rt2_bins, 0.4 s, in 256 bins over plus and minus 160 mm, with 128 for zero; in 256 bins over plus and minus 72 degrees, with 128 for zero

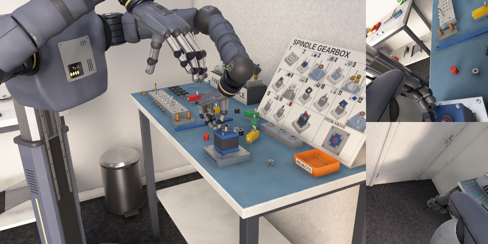R 559 -184 383, 0 0 -100, 100 0 0, 96, tips 15 -12 123, 21 106 124, 4 106 125, -13 107 122, -28 104 102. L 468 189 109, 0 0 -100, 97 -24 0, 9, tips 14 -35 125, 24 -59 126, 6 -58 126, -10 -40 66, -21 -39 59. Base. Camera 939 -806 575, -47 80 -38, 87 49 -5

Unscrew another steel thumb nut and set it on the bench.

0 128 128 128 128 128 128 0 128 128 128 128 128 128 128 128 128 128 128 128 128 128 128 127 129 128 129 128 212 255 129 120 125 127 132 127 128 132 127 128 128 125 129 127 125 128 128 128
